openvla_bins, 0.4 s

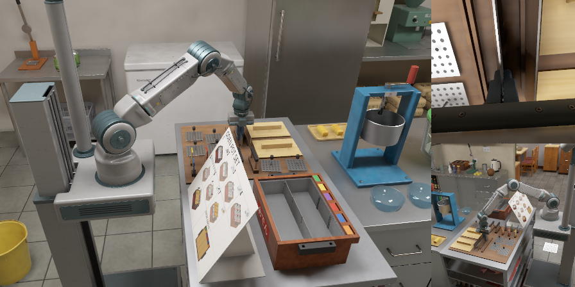R 110 -30 1619, -1 85 52, 99 -5 12, 2. Base. Camera 859, 1 -85 -52

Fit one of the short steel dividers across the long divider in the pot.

130 110 111 128 130 130 0 128 128 128
